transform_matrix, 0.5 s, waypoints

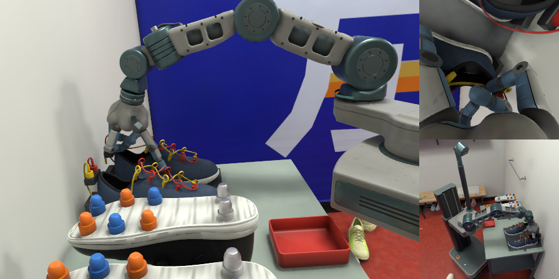R 664 368 108, 30 18 -94, 83 43 35, 83, tips 0 -126 136, 7 0 128, 0 -24 98, -8 0 129. Base. Camera -122 708 433, 72 -60 -34, -66 -75 -7
matrix: -0.465 0.831 0.304 0.664 0.885 0.431 0.175 0.368 0.015 0.351 -0.936 0.108; gripper: 0.083; thumb: 0.000 -0.126 0.136; index: 0.007 0.000 0.128; middle: 0.000 -0.024 0.098; ring: -0.008 0.000 0.129
base: 0.000 0.000 0.000

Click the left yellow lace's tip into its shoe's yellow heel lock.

matrix: -0.465 0.831 0.304 0.664 0.885 0.431 0.175 0.368 0.015 0.351 -0.936 0.115; gripper: 0.084; thumb: 0.000 -0.125 0.136; index: -0.001 0.000 0.123; ring: 0.000 0.000 0.123
